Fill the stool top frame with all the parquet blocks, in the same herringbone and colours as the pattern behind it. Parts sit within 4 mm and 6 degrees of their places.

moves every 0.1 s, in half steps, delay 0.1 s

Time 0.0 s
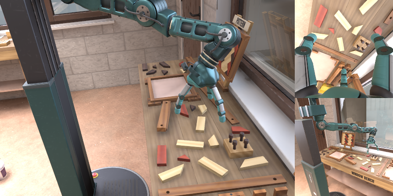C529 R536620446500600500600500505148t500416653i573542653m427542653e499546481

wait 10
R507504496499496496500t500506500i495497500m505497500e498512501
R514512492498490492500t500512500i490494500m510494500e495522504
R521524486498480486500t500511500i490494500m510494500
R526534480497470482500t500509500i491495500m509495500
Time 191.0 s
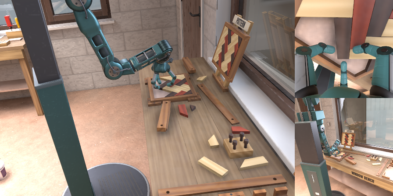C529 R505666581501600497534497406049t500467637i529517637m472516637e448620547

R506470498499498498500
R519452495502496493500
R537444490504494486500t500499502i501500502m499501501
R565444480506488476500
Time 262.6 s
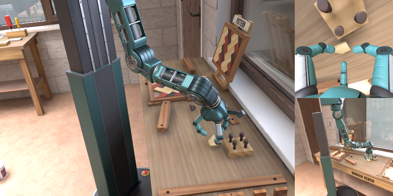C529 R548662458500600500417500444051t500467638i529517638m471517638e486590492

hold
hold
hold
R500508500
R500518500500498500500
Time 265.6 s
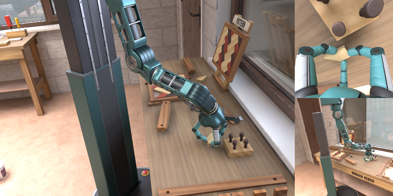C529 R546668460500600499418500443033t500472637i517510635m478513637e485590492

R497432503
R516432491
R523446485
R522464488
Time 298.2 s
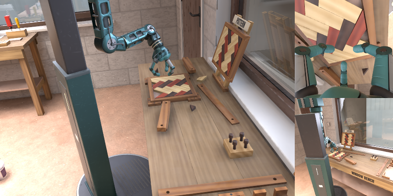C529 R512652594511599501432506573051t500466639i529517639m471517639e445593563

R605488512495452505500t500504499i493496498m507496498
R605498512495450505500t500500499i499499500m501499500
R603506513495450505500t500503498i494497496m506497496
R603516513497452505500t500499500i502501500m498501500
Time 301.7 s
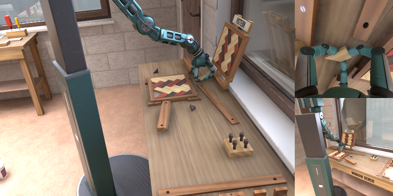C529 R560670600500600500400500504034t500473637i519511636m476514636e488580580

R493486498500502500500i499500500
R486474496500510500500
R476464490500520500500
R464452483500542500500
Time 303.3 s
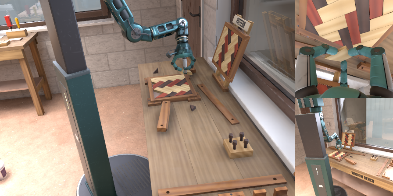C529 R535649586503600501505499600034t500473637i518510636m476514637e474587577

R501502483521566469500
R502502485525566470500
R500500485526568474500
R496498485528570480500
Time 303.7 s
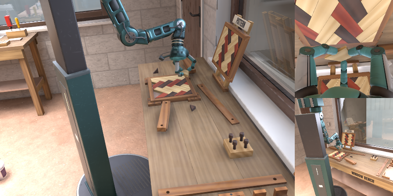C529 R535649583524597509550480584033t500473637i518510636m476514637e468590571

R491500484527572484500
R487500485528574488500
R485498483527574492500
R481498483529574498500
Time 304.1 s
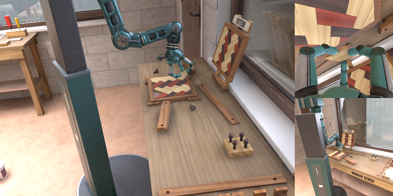C529 R534649580541591510580459543033t500473637i518510636m476514637e460592567

R476500482528574503500
R472500481527574507500
R469500479526572511500
R465502479523572516500
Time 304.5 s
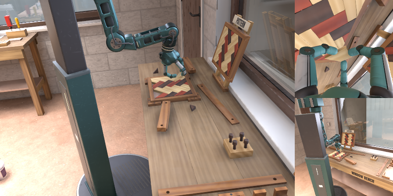C529 R529649576544589504589456488033t500473637i518510636m476514637e454593565

R462502477522572519500
R456502477521572523500
R452502476520572526500
R445504476517572531500
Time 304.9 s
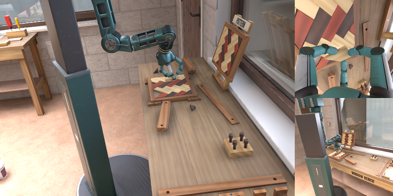C529 R521649572533595499574474438033t500473637i518510636m476514637e449593564

R442506477515570531500
R438508478513570532500
R438512478509570531500
R451516480506568521500
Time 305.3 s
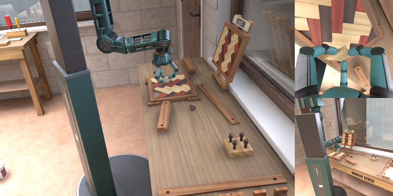C529 R509650567510599499536495407033t500473637i518510636m476514637e444593564

R467520484503560510500
R483514490501538502500
hold
hold
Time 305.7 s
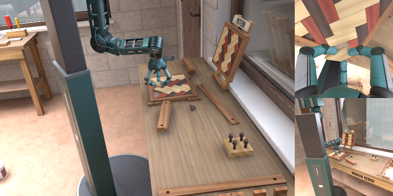C529 R500654563500600500496500400033t500473637i518510636m476514637e437593567

R500500500
hold
R497506497500506500500
R492518494500520500500
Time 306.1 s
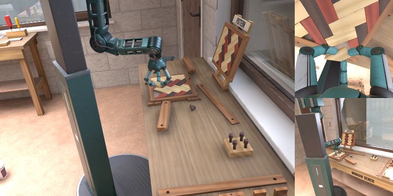C529 R500654563500600500496500400033t500473637i518510636m476514637e437592567

R490524494500526500500
R493520498500516500500
R498512499500506500500
hold
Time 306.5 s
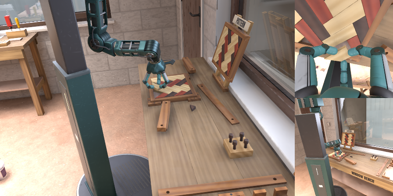C529 R499658562500600500483500402033t500473637i518510636m476514637e435592568

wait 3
R500500500
hold
hold
R502504499496502499500
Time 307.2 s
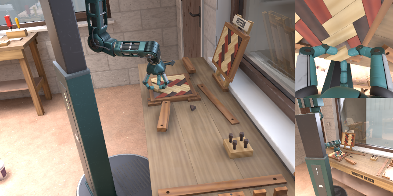C529 R499658562500600500482500402033t500473637i518510636m476514637e434592568

R502510499491502496500
R500514500491502496500
R500516500493502496500
R500514500495500497500
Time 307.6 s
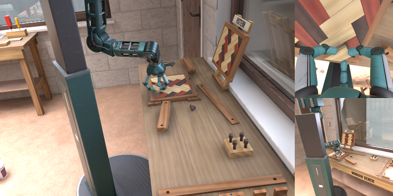C529 R499660562502600495481495402033t500473637i518510636m476514637e433592568

R500512500
R502510499
R502508499
R502506499
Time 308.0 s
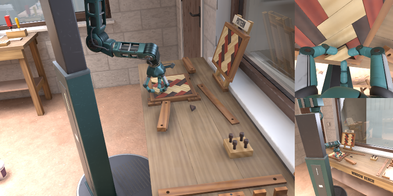C529 R499663562503600493481494402033t500473637i518510636m476514637e432592568

R502502499
R504500501
hold
R502502499499500498500
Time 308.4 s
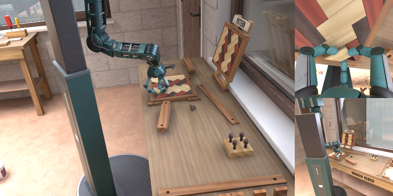C529 R500663562503600493481494402033t500473637i518510636m476514637e433592568

R500504500499502496500
R498506501501502496500
R496506501501500496500
R498506499
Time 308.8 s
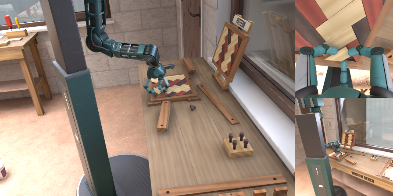C529 R500664562505600493480495402033t500473637i518510636m476514637e432592568

R500504500499500498500
R502502499
R502502501
hold
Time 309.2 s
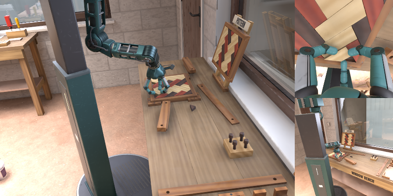C529 R500665562507600493480495402033t500473637i518510636m476514637e431592568

Rt500502499m503498498
Rt500501500m501499500
Rt500499500m499500500
Rt500498500i501501500m499501500
Rt500497500i502501500m498501500
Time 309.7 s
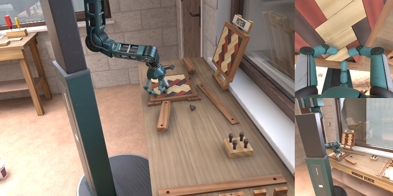C529 R500665562507600493480495402034t500473637i518510636m476514637e432592568

Rt500497500i503502500m497502500
Rt500495501i507504500m495503503
Ri509505501m497502501
Rm499501500
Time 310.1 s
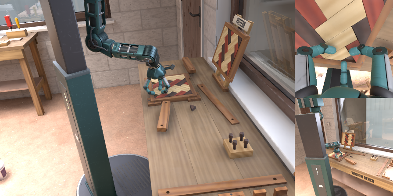C529 R500665562507600493480495402043t500469637i522513636m472516638e432592568

R500500500t500497501
Ri502501501
Rt500498501
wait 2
R502486499500496500500t500499502
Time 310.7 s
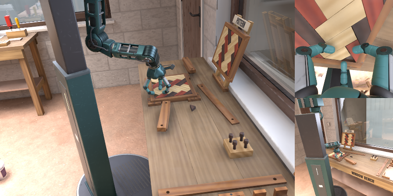C529 R500665562507600493480495402049t500467637i528516637m472516637e432592568

R503470497500488500500
R510460491499472502500t500501500
R517456485497456503500t500504497i498499499m502499499
R529458477494438502500t500510497i493496499m507496499
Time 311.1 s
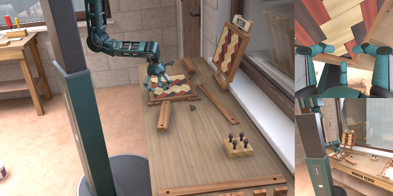C529 R501659561507600494494494400049t500466639i528516637m472516637e433592568

R540464472491428496500t500502499i498499499m502499499
R553474468484426486500t500505497i493496496m507496496
R561480466478428475500t500499500i497498500m503498500
R560486469474430472500t500506500i497498501m504498501
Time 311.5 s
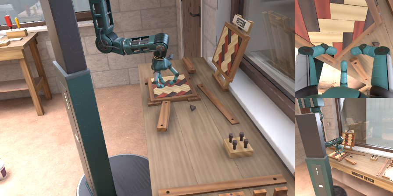C529 R511652555518598490542484411036t500473635i522513635m477513635e444593564

R554488470472428475500t500504501i498499502m502499502
R547490474470426481500
R541492476470426488500t500502498i495497497m505497497
R535494478470426496500t500507496i489494493m512493493
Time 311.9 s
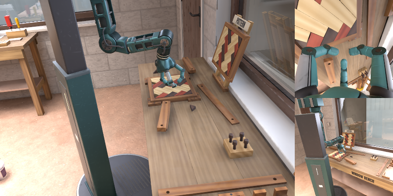C529 R522649549539591486575460448030t500477636i520512636m480511637e448593563

R530496479469426502500t500499500i499499499m501499499
R526496480469426509500t500499502i503502502m496502502
R519498480471426514500i506503504
R514498482473426522500
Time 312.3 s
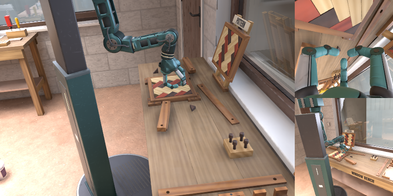C529 R528649544543589490590457503024t500478636i517510635m483510635e453593562

R507498481477428529500m499501501
R503498482481430535500
R500498484486432539500
R496498485491432542500
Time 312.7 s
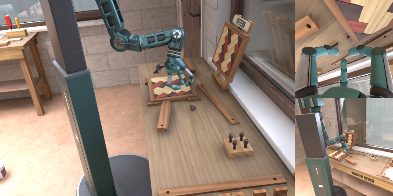C529 R529648540527596495582480554028t500478636i519511636m481511636e461591562

R493498483495432543500
R501502481497428532500
R512508478497424519500
R522512475498420509500
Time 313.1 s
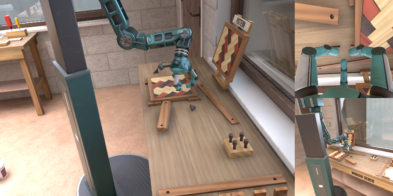C529 R529649537503600498547500588028t500478636i519511636m481511636e469590561

R524514475501420504500
R527516476501418502500
R527520476500420500500
R525526478500426500500
